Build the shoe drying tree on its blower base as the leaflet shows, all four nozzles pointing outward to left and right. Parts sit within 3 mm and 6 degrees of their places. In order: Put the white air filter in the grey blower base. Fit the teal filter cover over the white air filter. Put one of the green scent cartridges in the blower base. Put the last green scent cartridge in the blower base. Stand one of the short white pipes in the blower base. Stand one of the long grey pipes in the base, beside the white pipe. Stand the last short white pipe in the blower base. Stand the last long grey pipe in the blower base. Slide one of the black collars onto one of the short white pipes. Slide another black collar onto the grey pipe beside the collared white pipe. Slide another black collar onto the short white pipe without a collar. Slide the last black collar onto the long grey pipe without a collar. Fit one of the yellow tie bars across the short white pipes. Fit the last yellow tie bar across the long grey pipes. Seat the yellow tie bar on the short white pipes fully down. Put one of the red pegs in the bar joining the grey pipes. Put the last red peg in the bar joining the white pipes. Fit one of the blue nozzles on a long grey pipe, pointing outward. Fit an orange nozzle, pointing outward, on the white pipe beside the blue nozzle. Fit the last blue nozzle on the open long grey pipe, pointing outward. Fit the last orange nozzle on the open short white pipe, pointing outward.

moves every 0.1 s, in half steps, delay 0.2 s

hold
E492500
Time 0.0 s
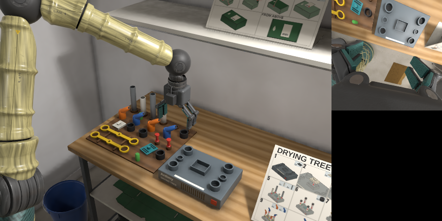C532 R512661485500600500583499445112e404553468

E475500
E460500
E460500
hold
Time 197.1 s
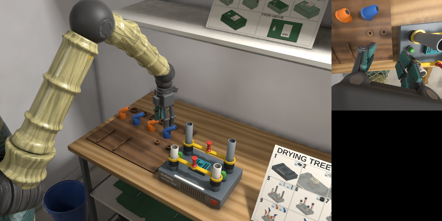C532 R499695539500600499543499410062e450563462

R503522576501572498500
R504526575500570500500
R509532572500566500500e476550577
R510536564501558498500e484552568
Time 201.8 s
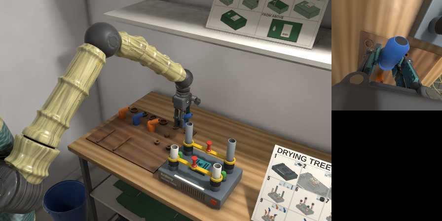C532 R526710561500600500443500418038e452587492

R588430426
R582432420e541474435
R576434412e538472432
R573436404e529470433
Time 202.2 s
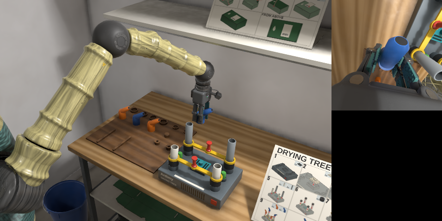C532 R546695545500600500443500418038e461582479

R564440399
R556444393
R546452389
R536460391
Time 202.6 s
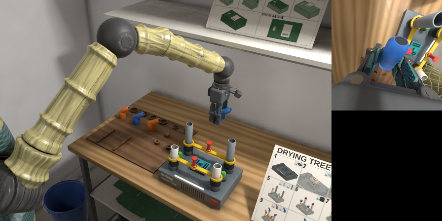C532 R560682523500600500443500418038e467576464

R528474400
R518490415
R513506437
R506520460
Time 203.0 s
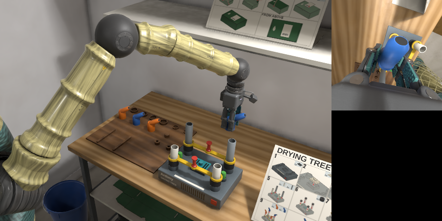C532 R567677501500600500443500418038e469570451

R501528480500500500500
R500526494
R497516500
R499506502
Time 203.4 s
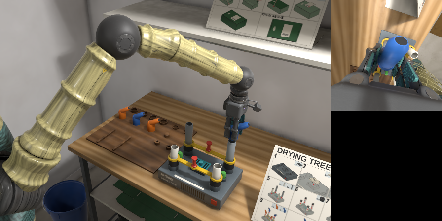C532 R568682495500600500443500418038e471570448

hold
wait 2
R497498500
hold
hold
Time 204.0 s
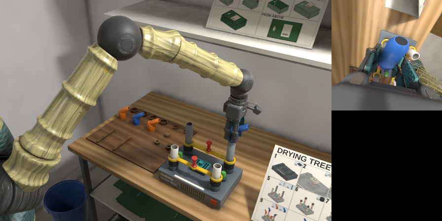C532 R568683495500600500443500418038e471571448

hold
R499500502
R497506503
R497508503498502499500
R499510502
R499508502
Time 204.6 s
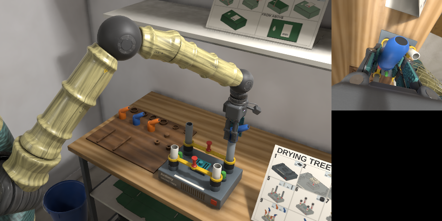C532 R567684496500600500443500418038e471571449

R498510499
R498510499
R497510500
R499508502
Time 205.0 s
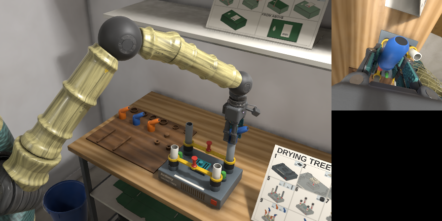C532 R568686496501600499442500418038e472572450

R500510500
R498510499
R498510499
R499508502
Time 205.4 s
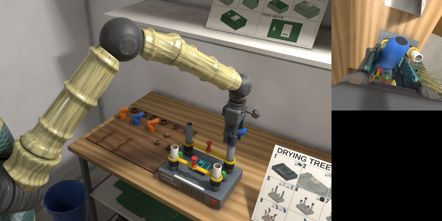C532 R568689496501600499442500418038e473573450

R499508502
R498510499
R498510499
R498506499
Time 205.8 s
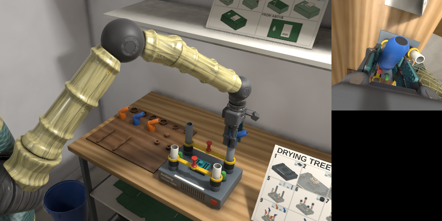C532 R568691496501600499442500418038e473573451

hold
R499506502
hold
hold
hold
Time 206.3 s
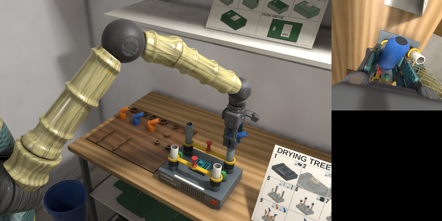C532 R568691496501600499442500418038e474574451

R500500500
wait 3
R499500502500500500524
hold
hold
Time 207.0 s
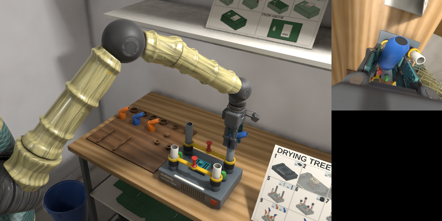C532 R568691496501600499442500418038e474574451

hold
hold
R498494499
R497486500
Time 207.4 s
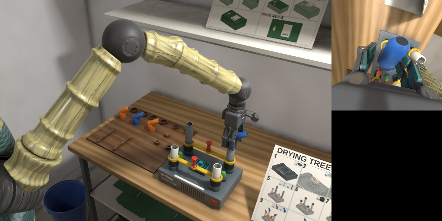C532 R568692496501600499442500418062e474574451

R496466502
R496444502
R488432511
R478430523
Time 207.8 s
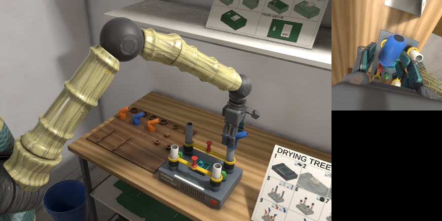C532 R567685496501600499442500418062e471571450

R463438539
R448450553
R433468569
R421484582
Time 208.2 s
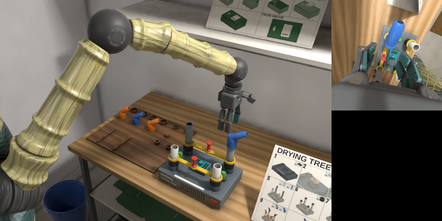C532 R560672503501600499442500418062e462566452

R414500590
R413512591e454496544
R414520590
R414526587
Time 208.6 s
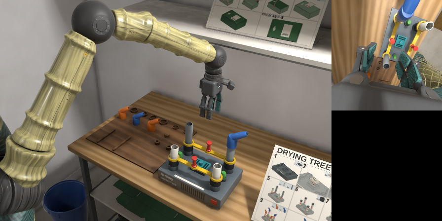C532 R542671522501600499442500418062e451563462

R413534588
R416536588
R418540585
R418544585
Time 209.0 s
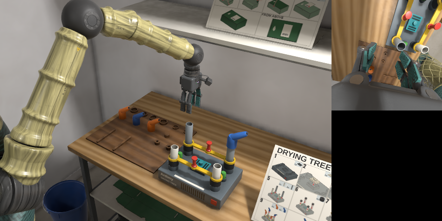C532 R524678541501600499442500418062e441565474

R419548584
R418550582
R418552582
R422554581
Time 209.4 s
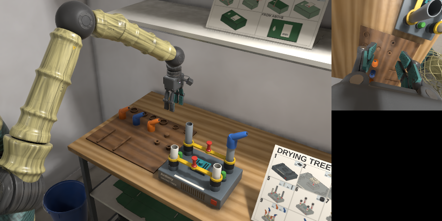C532 R506688560501600499442500418062e431571487

R423558579
R429560573
R439556564e489538540
R451550550502500501500e512530523
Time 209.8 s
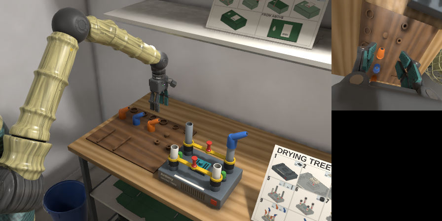C532 R489701577501600499442500418062e424580499

R464546535e518524516
R480540523e511522515
R488532511e507516514
R495524503
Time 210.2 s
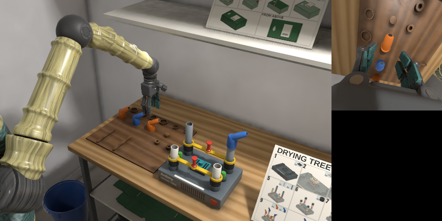C532 R482711586501600499442500418062e425586504

R500512497
R501504498
hold
hold
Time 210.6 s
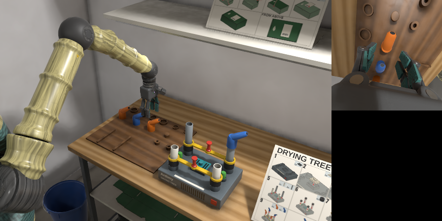C532 R481715586500600500442500418062e426587505

hold
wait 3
R501500498
hold
hold
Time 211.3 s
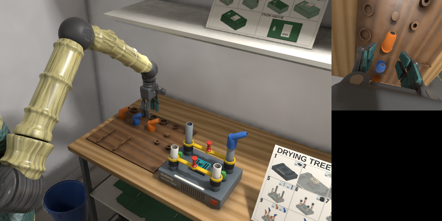C532 R481714586501600500442500418062e426587505

hold
R498508499
R500518500
R500536500
R500552500
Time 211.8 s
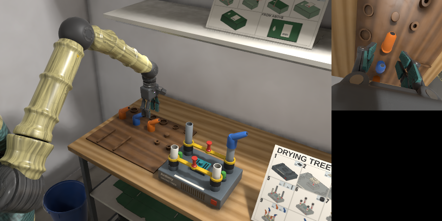C532 R481716586501600500442500418062e427588506

R500566500
R500568500
R498560499
R498548499
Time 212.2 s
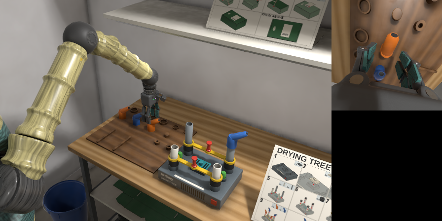C532 R481728586500600499443500418062e429595510

R500532500
R500518500
R498508499
hold
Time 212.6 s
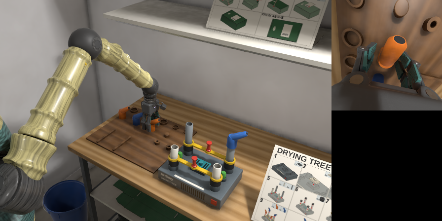C532 R481737586500600499443500418062e431600512

R500500500
hold
R500500500
hold
hold
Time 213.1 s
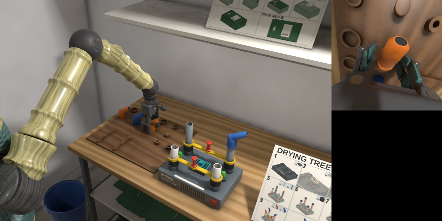C532 R481738586500600500443500418062e431600512

R500500500500500500470
R500500500
hold
hold
hold
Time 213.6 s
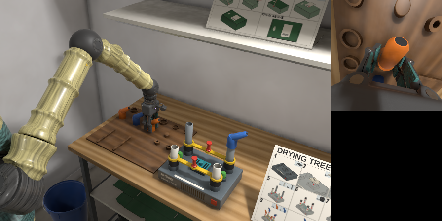C532 R481738586500600500443500418038e431600512

hold
R500492500500500500492
R500482500
R498468496
R498454493
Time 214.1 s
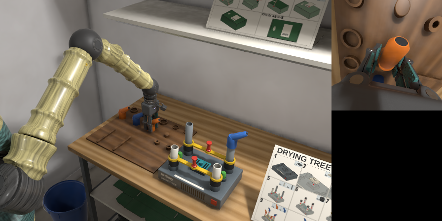C532 R482736586500600500443500418038e431599512

R498442477
R499438452
R503434423
R506432399
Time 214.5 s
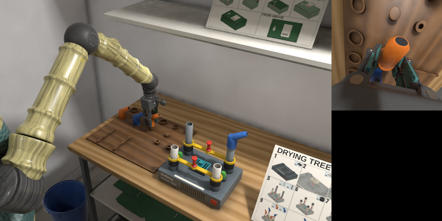C532 R481725580501600500442500418038e428589506

R510432387e499416419
R516434381e501422413
R523438379e504428413
R527444380e505436415
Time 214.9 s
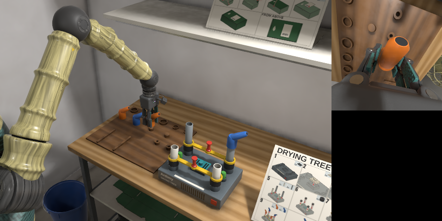C532 R483711557501600501442501418038e427571489

R537446381e508442414
R544448382e511450414
R553448384498500499500e514456414
R560452385
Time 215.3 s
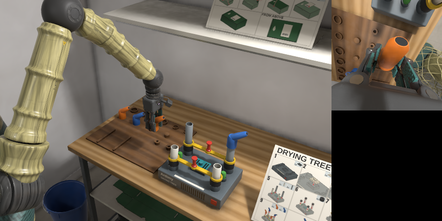C532 R491699532500600500442501418038e429558469

R566456390
R575460393
R584462398
R590466403e542492433
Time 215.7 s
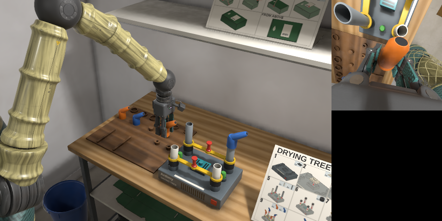C532 R505689508501600501443501418038e434551451

R597472407
R606478412
R608488419
R608496427498498499500
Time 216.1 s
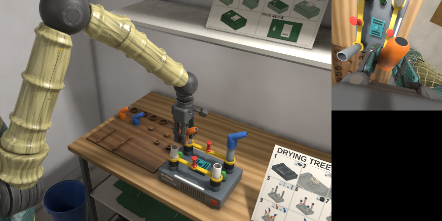C532 R525683487500600500442500418038e445551437

R599508438e567526468
R586524450e564530478
R563536464e553530493
R538544480e541526504
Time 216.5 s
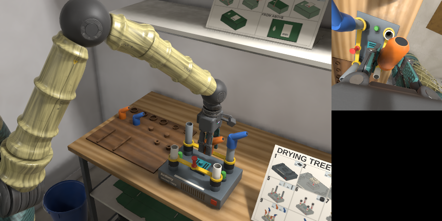C532 R546685474500600500443500418038e459556430

R517542493e529520509
R506530500e518514507
R500516500
hold
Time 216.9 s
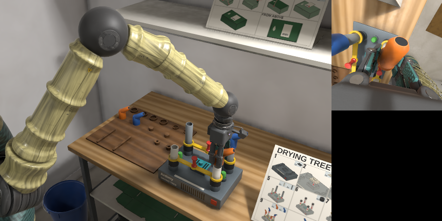C532 R551693471500600500443500418038e466561431

hold
hold
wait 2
R497502500
R496506502
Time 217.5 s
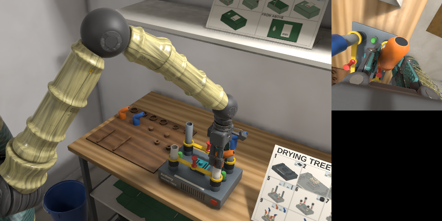C532 R551694471501600500443500418038e466561431

R496510502500502500500
R499510502
R500510500
R500510500
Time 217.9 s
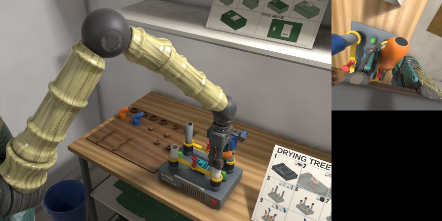C532 R551696471501600500443500418038e467562432

R497510500
R497508500
R497508500
R497510500
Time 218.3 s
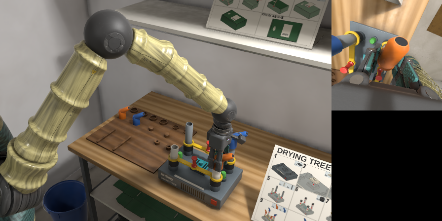C532 R551699471501600500443500418038e468563432

R497510500
R497510500
R497512500
R497516500
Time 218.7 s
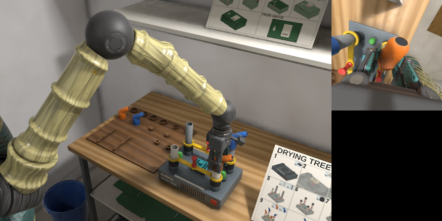C532 R551700471501600500443501418038e468563433

R497522500
R498522499
R498514499
hold
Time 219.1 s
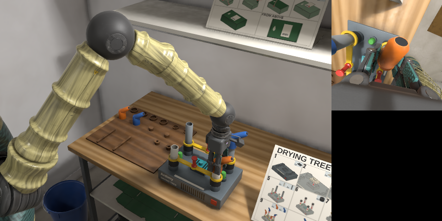C532 R551703471501600500443500418038e469564434

hold
hold
hold
hold
R500500500500500500500
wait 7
R500500500500500500524
hold
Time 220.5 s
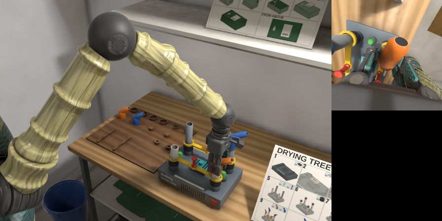C532 R550703471501600500443500418038e470564434

hold
hold
R497496500
R497490500
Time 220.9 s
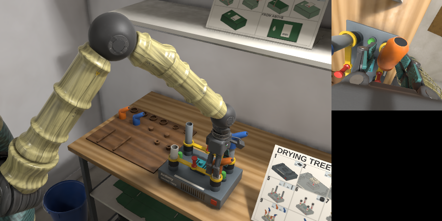C532 R551703471501600500443500418062e470564433

R499480502
R499456502
R496436505
R487426515499500502500
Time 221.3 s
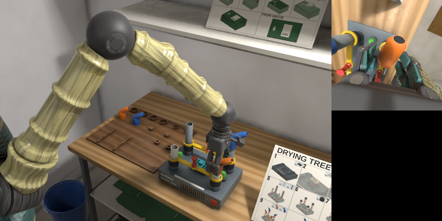C532 R551698471501600500443500418062e467562433

R478426528
R465436549
R454446568e451478523
R440460588e450484536
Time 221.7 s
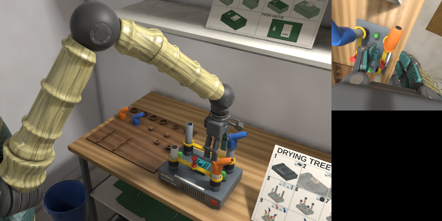C532 R546683477500600500443500418062e458556434

R429474600e450488549
R425488605e453494557
R427498606e457498558
R428506604e459504560
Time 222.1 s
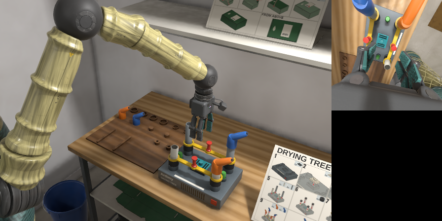C532 R532677498501600499443500418062e446554444

R427510606e460508561
R425514605e463512561
R425518605e465514562
R426522603e466518563
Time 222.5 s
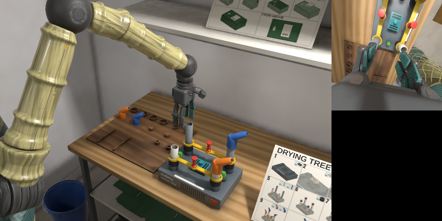C532 R516679521501600499443499418062e437555458

R429526603e466522563
R429528603e469528563
R428530602e469530563
R428532602e468532565
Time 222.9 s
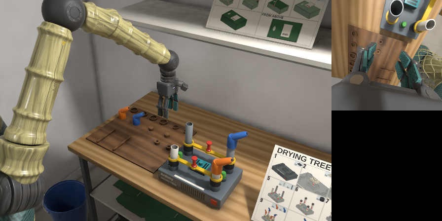C532 R500684543501600499442499418062e429560473

R431534601e469536563
R431536601e471542564
R431540601e471544564
R429542600e486544556
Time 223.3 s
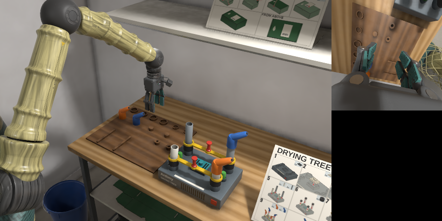C532 R485692565501600499443499418062e422569487

R432544597e502546549
R437544591e518546540
R442546585e513548543
R452544570e510546540
